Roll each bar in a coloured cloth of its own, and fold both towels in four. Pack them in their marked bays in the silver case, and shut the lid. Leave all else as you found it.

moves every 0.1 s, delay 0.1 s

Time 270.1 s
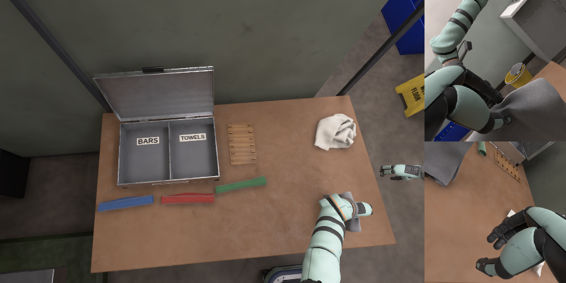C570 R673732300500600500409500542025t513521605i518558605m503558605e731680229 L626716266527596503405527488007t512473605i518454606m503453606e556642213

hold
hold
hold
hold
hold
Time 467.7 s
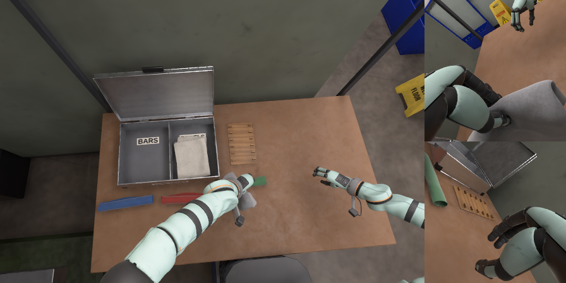C570 R606732298474594522429466562028t513519604i518560605m503559605e679660231 L528700283500600498427499431004t511474605i518459605m506456606e466616224

L474487518499484502500t507463481e492503497
L474489517499484502500e492504499
L473493517499485501500e492505502
L473497516499485501500e492507504
L473499516499484501500e492509506
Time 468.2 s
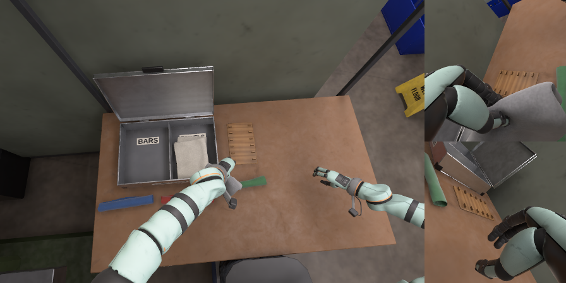C570 R606732298474594522429466562028t513519604i518560605m503559605e679660231 L512694294498600495453495412003t509473605i518459605m502457605e461618222

L474501517499485501500e492510507
L473502517499485501500e492511508
L473502516499484501500e491511508
L473501516499484501500e492512509
L473501516500485501500e492513509
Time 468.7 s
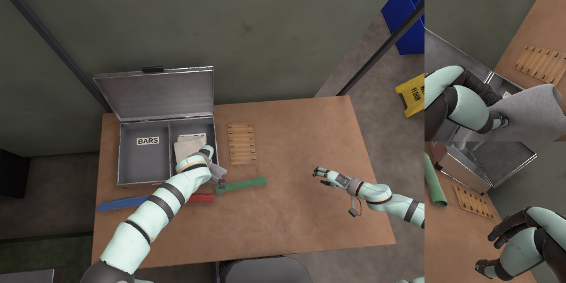C570 R606732298474594522429466562028t513519604i518560605m503559605e679660231 L497695304499600491482491402003t508473605i518459605m502456605e455624226

L476502514500486501500m503514493e493513509
L478501513499487500500e495511509
L483500510499491500500t510463482e497508508
L490500506500494501500e498506506
L495499502
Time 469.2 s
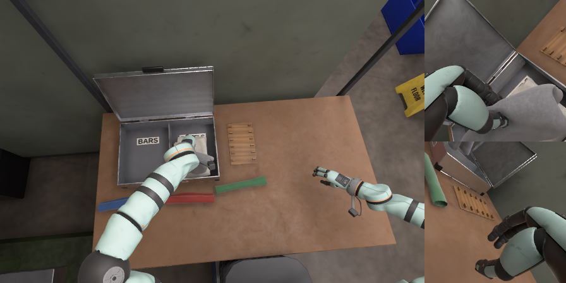C570 R606732298474594522429466562028t513519604i518560605m503559605e679660231 L484697312501599489506489401003t507473605i518460605m502456606e451630230

L498499499500499500500
Li497521488
hold
hold
hold
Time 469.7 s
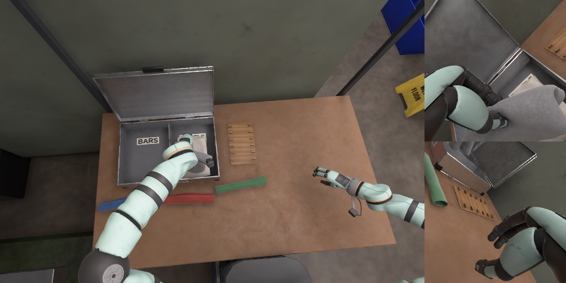C570 R606732298474594522429466562028t513519604i518560605m503559605e679660231 L483697313501599489509489401003t507473605i518460605m502456606e451631230

Lt510462481
hold
hold
hold
hold
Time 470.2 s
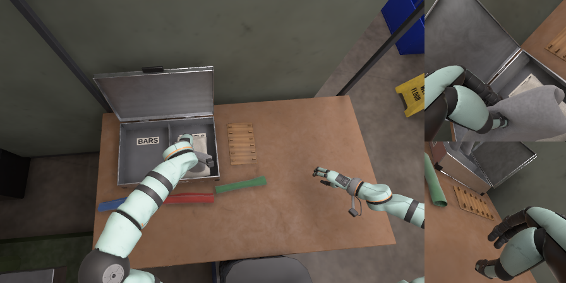C570 R606732298474594522429466562028t513519604i518560605m503559605e679660231 L483697313501599490509489401002t507473605i518460605m502456606e451631230

hold
hold
hold
hold
hold
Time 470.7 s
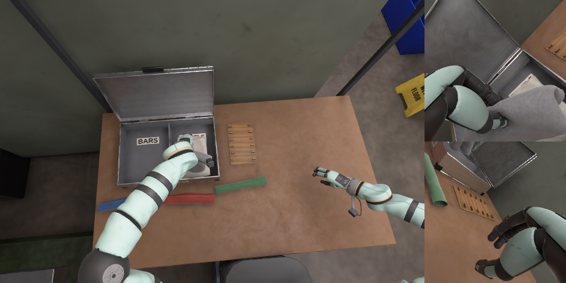C570 R606732298474594522429466562028t513519604i518560605m503559605e679660231 L483697313501599490509489401002t507473605i518460605m502456606e451631230

hold
hold
hold
hold
hold
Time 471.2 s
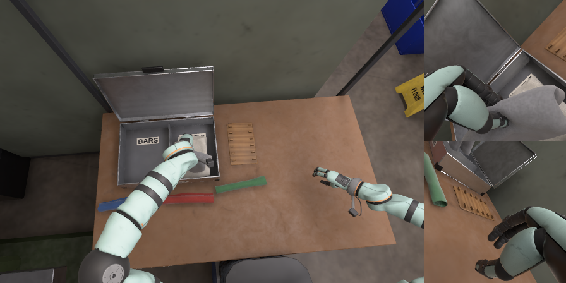C570 R606732298474594522429466562028t513519604i518560605m503559605e679660231 L483697313501599490509489401002t507473605i518460605m502456606e451631230

L499500499
L499503499e497506503
L499508499e494511505
L499512499e493513506
L499515499e494513506
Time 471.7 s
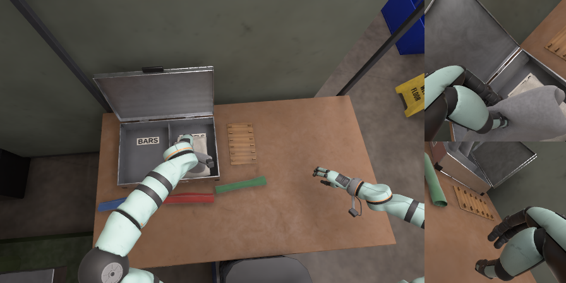C570 R606732298474594522429466561028t513519604i518560605m503559605e679660231 L483699313501599489509489401002t507473605i518460605m502456606e450633231

L499517498e496511506
L499518498
L499517499e497511508
L499518501e497513509
L499517503499500500500e500513511
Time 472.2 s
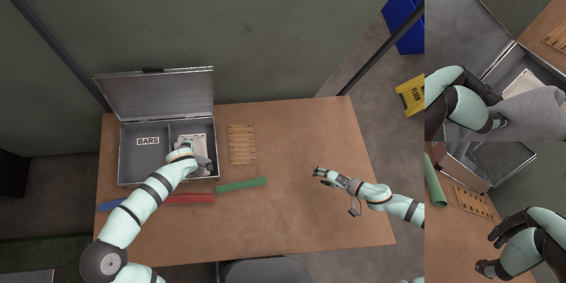C570 R606732298474594522429466562028t513519604i518560605m503559605e679660231 L483709313501599489509489401002t507473605i518460605m502456606e447639234

L499514507e503511512
L499511511499500499500
L499508514499500499500
L498505516499500500500
L498504517499500500500
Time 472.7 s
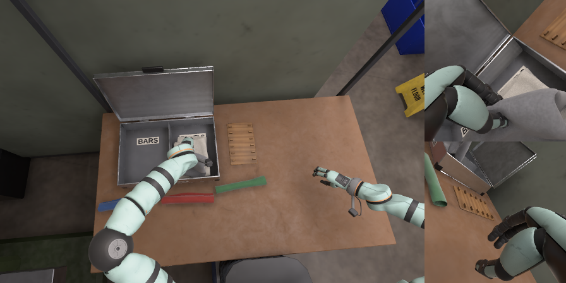C570 R606732298474594522429466562028t513519604i518560605m503559605e679660231 L482717318502599487509487401002t507473605i518460605m502456606e448644240

L498504518499500500500
L498505517499500500500
L498507516499500500500
L498508516
L498509515500500500500
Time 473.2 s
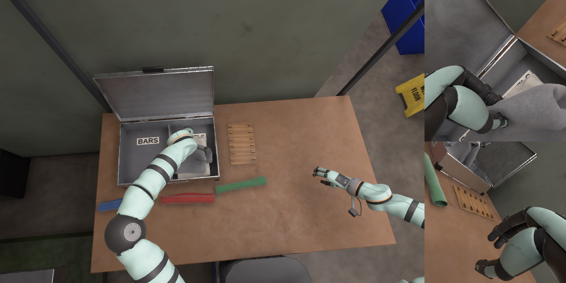C570 R606732298474594522429466562028t513519604i518560605m503559605e679660231 L481721328502599484509484402002t507473605i518460605m502456606e453650248

L498510514499500500500
L498511514
L499511514
L499511513499500500500
L498512512
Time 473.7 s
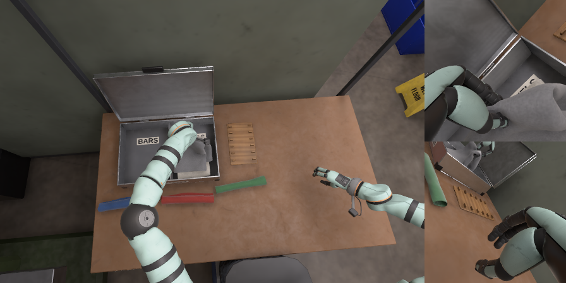C570 R606732298474594522429466562028t513519604i518560605m503559605e679660231 L481728337502598482509482402002t507473605i518460605m502456606e458658255

L498513512
L498514510500500500500
L499515509
L499515508500500500500
L499514507
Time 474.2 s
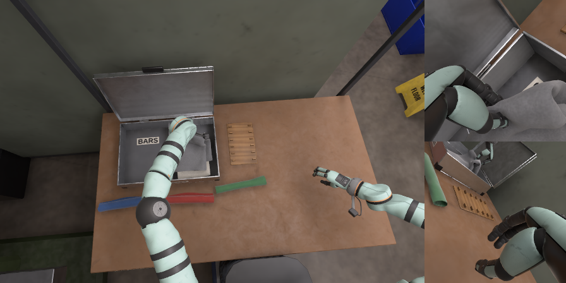C570 R606732298474594522429466562028t513519604i518560605m503559605e679660231 L480736344502598480509480402002t507473605i518461605m502456606e464668260

L499514505500500500500
L499513503
L500510501
L500509499
L499506499
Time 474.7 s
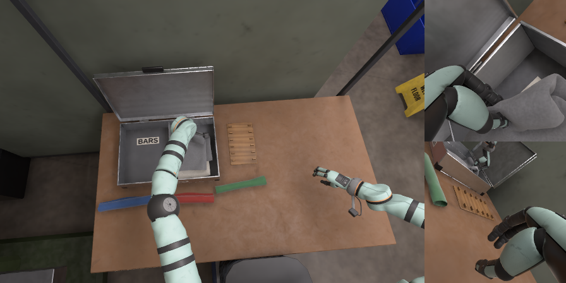C570 R606732298474594522429466562028t513519604i518560605m503559605e679660231 L480744348502598479508479403002t507473605i518461605m502456606e469677263

L499503499
hold
hold
hold
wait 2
L499498497
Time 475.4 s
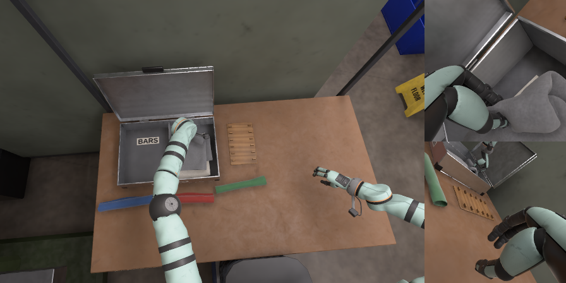C570 R606732298474594522429466562028t513519604i518560605m503559605e679660231 L480746348502598480509480402002t507473605i518461605m502456606e469678263

hold
hold
hold
L500499498500499500500
L500499499
L500498501501499501500
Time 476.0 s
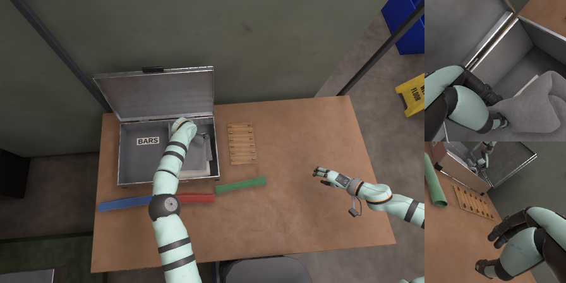C570 R606732298474594522429466562028t513519604i518560605m503559605e679660231 L479746348502598480509480403002t507473605i518461605m502456606e469678263

L500497502501498501500i497521488
L500497504502497500500
L500497505503496500500
L500498505503496500500
L500499504502497500500
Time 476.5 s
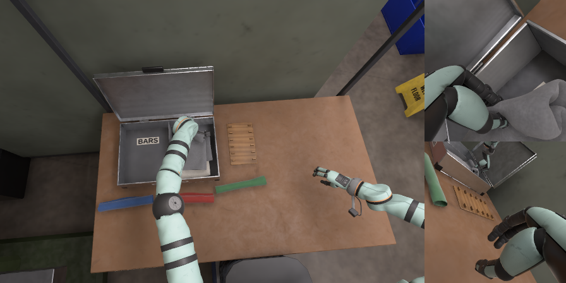C570 R606732298474594522429466562028t513519604i518560605m503559605e679660231 L480746351502599483515483403002t506473605i518461604m502456606e471679264

L501500503502497501500
L500499503502497501500
L500499502
L500499500501499500500
hold
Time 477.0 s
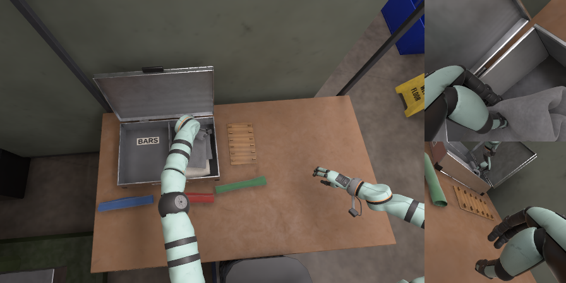C570 R606732298474594522429466562028t513519604i518560605m503559605e679660231 L480746353502599486519485403002t506473605i518461604m502456606e475681265

hold
L500496497
L500493496500501500500e500493499
L499489494500502500500
L499484492500503500500
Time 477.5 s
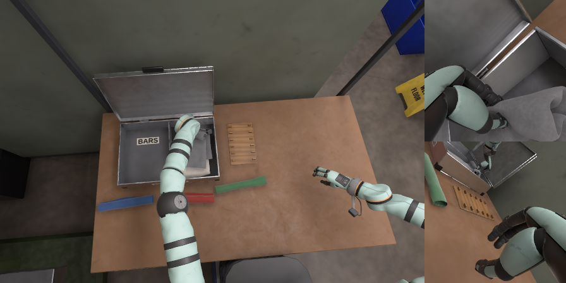C570 R606732298474594522429466562028t513519604i518560605m503559605e679660231 L480745353502599486519486403002t506473605i518461604m502456606e474679265

L499479490500503500500
L500477488500503499500
L500477487500503499500
L500478487500503500500
L500478486501502500500
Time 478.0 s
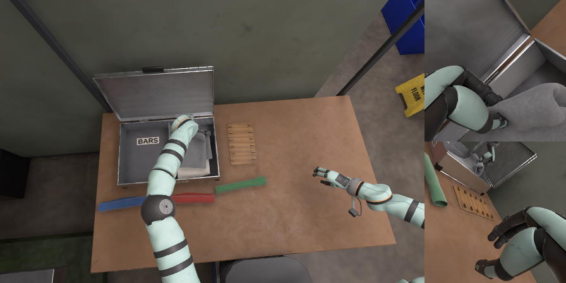C570 R606732298474594522429466562028t513519604i518560605m503559605e679660231 L480734348502599487513487402002t506473605i518461604m502456606e467668261

L501478485501501500500
L501479484500501500500
L500479485500502500500
L500479486501502500500e494483491
L501479487
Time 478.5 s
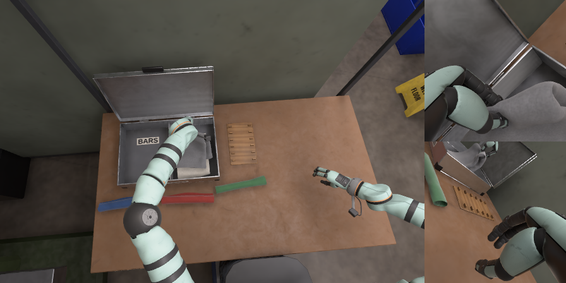C570 R606732298474594522429466562028t513519604i518560605m503559605e679660231 L480723341501599489510489401002t506473605i518461605m502456606e460657255

L502478491501500500500
L501477495502499500500
L501477499503498500500
L501479503503498500500
L501483508503498500500
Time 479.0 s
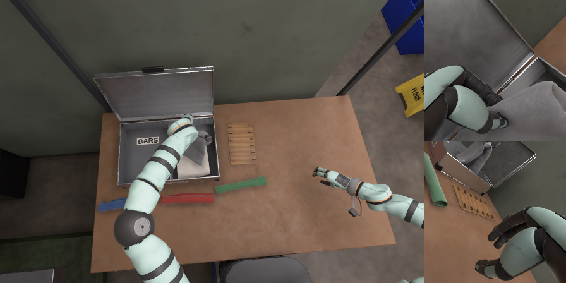C570 R606732298474594522429466562028t513519604i518560605m503559605e679660231 L481711338501600493511493401002t506473605i518461605m502456606e458649250

L502488513503497500500m502515492
L501493517503496501500
L501498520503496501500
L501500522504497500500
L501499521504497500500
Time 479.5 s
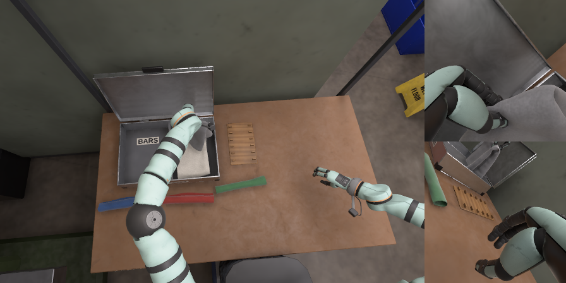C570 R606732298474594522429466562028t513519604i518560605m503559605e679660231 L482708348500600498518498402002t506473605i518461604m504456606e463650254

L500499519503497501500
L500499516503497501500
L500499510
L500499505502499500500
hold
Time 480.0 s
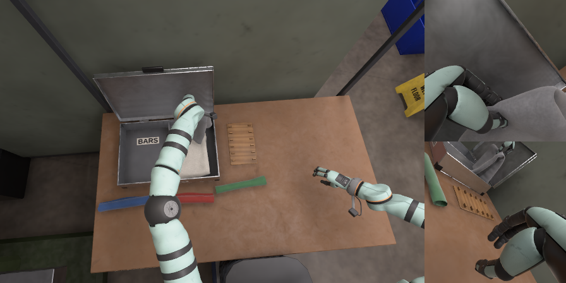C570 R606732298474594522429466562028t513519604i518560605m503559605e679660231 L483708358500600502522502403002t506473605i518461604m504456607e472657260

L499499499
hold
hold
hold
hold
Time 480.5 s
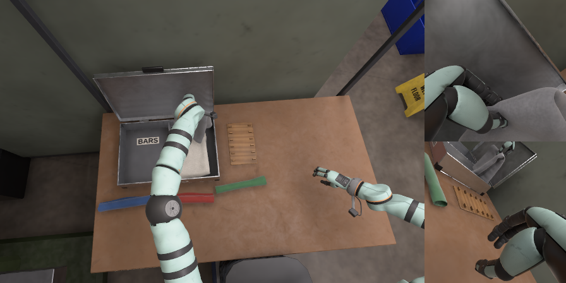C570 R606732298474594522429466562028t513519604i518560605m503559605e679660231 L483708358499600503523503403002t506473604i518461604m504456607e472658261

hold
hold
hold
hold
hold
hold
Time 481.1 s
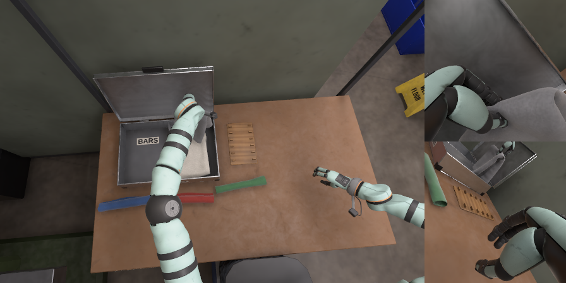C570 R606732298474594522429466562028t513519604i518560605m503559605e679660231 L483708358499600503523503403002t506473604i518461604m504456607e472658261

hold
hold
hold
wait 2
L499497498501499500500
L499495499
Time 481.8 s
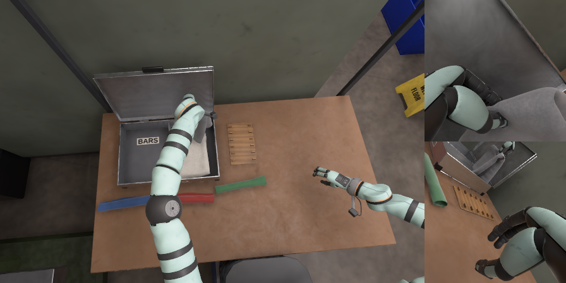C570 R606732298474594522429466562028t513519604i518560605m503559605e679660231 L483708358499600503523503403002t506473604i518461604m504456607e472658261

L499492499501498501500
L498490499502496501500
L497490500503494501500
L497491501504493501500
L497495502504491501500e510498503
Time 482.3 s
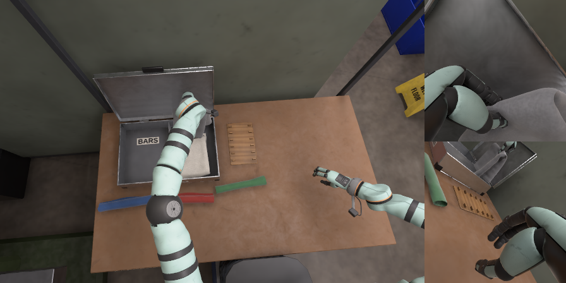C570 R606732298474594522429466562028t513519604i518560605m503559605e679660231 L482705359498600507529507405002t506473604i518461604m504456607e473656261

L496499503504490502500e512500504
L498500502504493502500e512501503
L499500501503496501500
hold
L498498498500499500500
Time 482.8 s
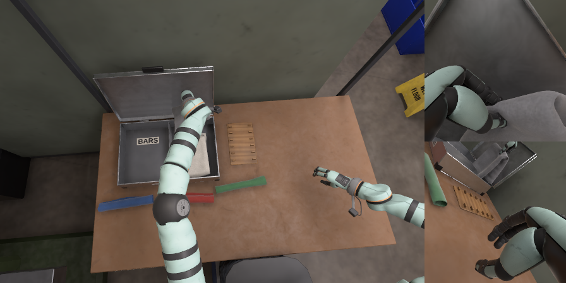C570 R606732298474594522429466562028t513519604i518560605m503559605e679660231 L481704361494599513541514410002t505472604i518461604m504455607e478654261

hold
hold
hold
hold
hold
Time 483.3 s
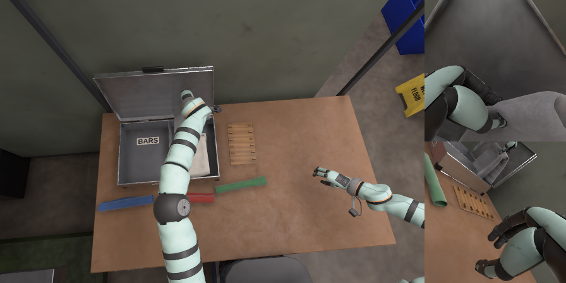C570 R606732298474594522429466562028t513519604i518560605m503559605e679660231 L480704361494599513542514410002t505472604i518461604m504455607e478654261

hold
hold
hold
hold
hold
L500500498
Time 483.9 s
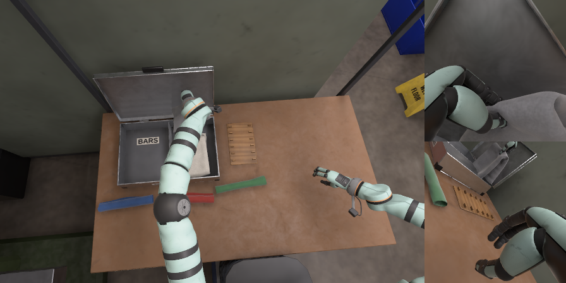C570 R606732298474594522429466562028t513519604i518560605m503559605e679660231 L480704361494599513542514410002t505472604i518461604m504455607e478654261

L500502498
L501506497
L502510497
L502512498499500499500
L503514497
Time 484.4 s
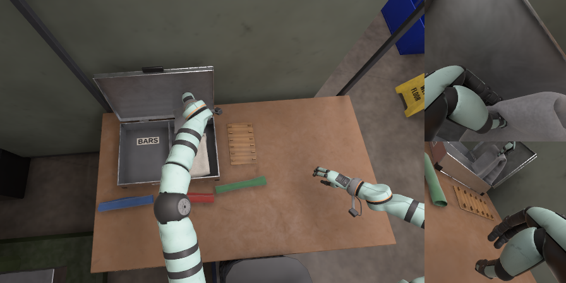C570 R606732298474594522429466562028t513519604i518560605m503559605e679660231 L481708361494599512542514410002t505472604i518461604m504455607e478655262

L502514495498500499500
L499513493498499499500
L496510490498499499500
L494506487497500499500
L493503484497500498500
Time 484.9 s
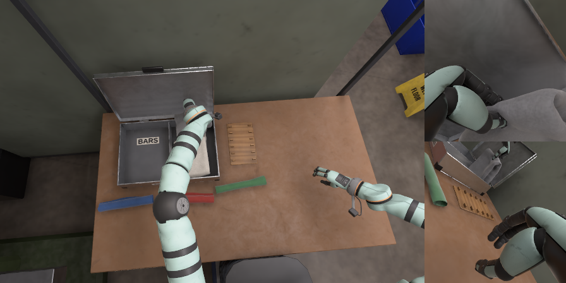C570 R606732298474594522429466562028t513519604i518560605m503559605e679660231 L481716358496600508543509410002t505473604i518461604m504455607e477657262

L493501483e483496493
L492500483499501499500
L493501483
L497501483499502500500
L499502482500504500500
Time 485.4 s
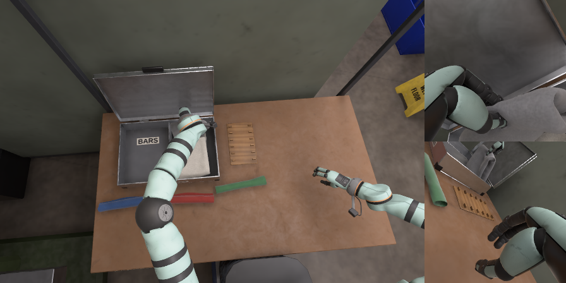C570 R606732298474594522429466562028t513519604i518560605m503559605e679660231 L478718349497600506542507410002t505473604i518461604m504455607e468653257

L501503482501504500500
L501503482501504500500e484500491
L501503482501504500500e484502492
L501504483501504501500
L502505483503504501500
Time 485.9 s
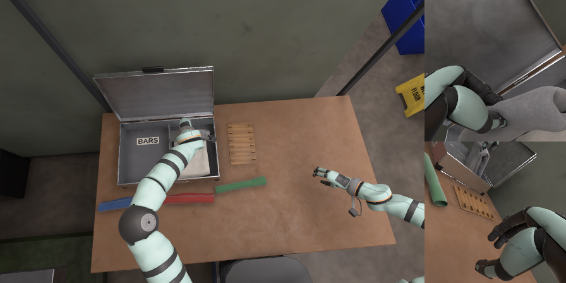C570 R606732298474594522429466562028t513519604i518560605m503559605e679660231 L479720341497600508536509407002t505473604i518461604m504455607e460650252

L503507483505505501500
L503507483505505502500
L503508484505505502500t511463482
L502509484505505501500
L502509484505505501500
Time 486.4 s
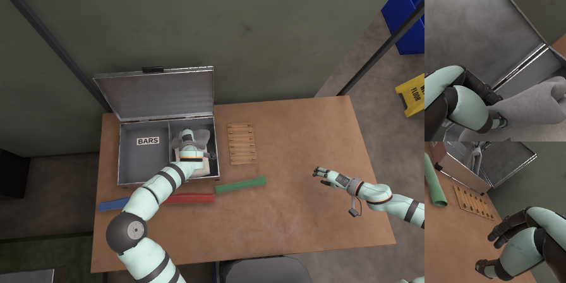C570 R606732298474594522429466562028t513519604i518560605m503559605e679660231 L480725332495598518526519405002t506472604i518461605m504455607e454649247

L503510485506505501500
L503510486507505501500
L502511487507504501500
L502512487507504501500
L502512488508504501500
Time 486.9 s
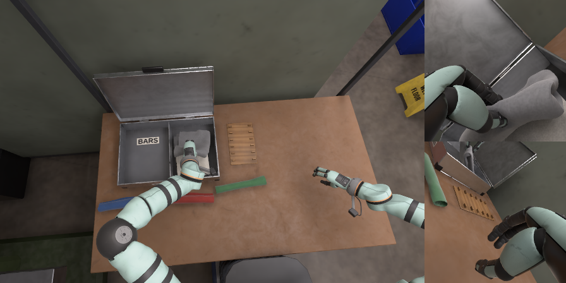C570 R606732298474594522429466562028t513519604i518560605m503559605e679660231 L482730326494595529518530406002t506472604i518460605m504455607e446655244

L503512488508504501500e493515500
L502512490506504501500e496513501
L501512492504503501500
L501511493504502500500
L501510494503502500500
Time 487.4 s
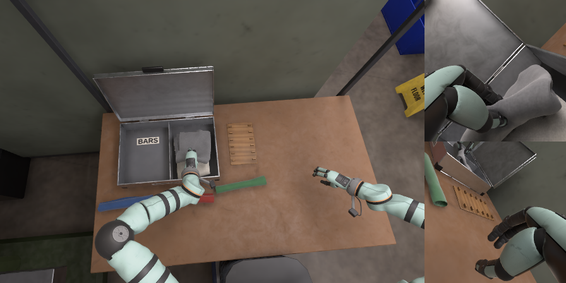C570 R606732298474594522429466562028t513519604i518560605m503559605e679660231 L483738321495591542511542410002t506472604i518460605m504455607e442662243

L500509496502502500500
L500507497502502500500
L500504497502501500500
L500502498
hold
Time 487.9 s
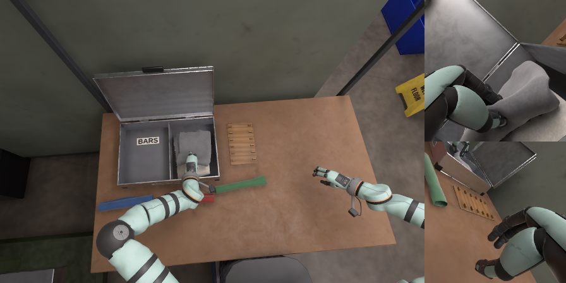C570 R606732298474594522429466562028t513519604i518560605m503559605e679660231 L483743319496589545508545411002t506472604i518460605m504455607e441667243

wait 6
Lt510468485i497518490m500514492
Lt508485495i499502498m499501497
Lt506506500i500484501m499489498
Lt506514501i500479501m499480500
L500498499t507516500i499481499m500484498
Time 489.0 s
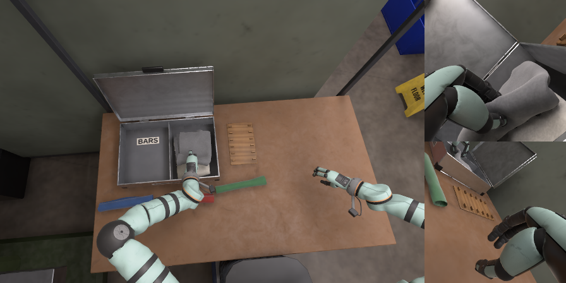C570 R606732298474594522429466562028t513519604i518560605m503559605e679660231 L483743319496589545508545411011t508473604i518452606m503448606e441668243

Lt504513500i499485499
Lt501504499i500494499m500498498
Li500499500
Lt499498500m500501500
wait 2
L500498499
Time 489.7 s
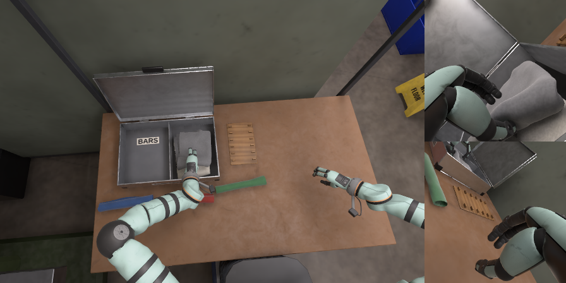C570 R606732298474594522429466562028t513519604i518560605m503559605e679660231 L484743319496589545508545411036t513485604i517436605m503436605e441668243

hold
hold
hold
L500498499
hold
hold
L499498499
L499497499
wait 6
L500498498
L500497497
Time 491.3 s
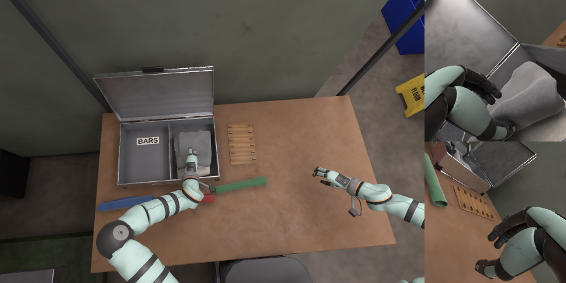C570 R606732298474594522429466562028t513519604i518560605m503559605e679660231 L483742319496589545508545411036t513485604i517436605m503436605e441667243

L500496495
L501495493499500500500
L501494491
L501493490499500500500e499492497
L501492490498500500500
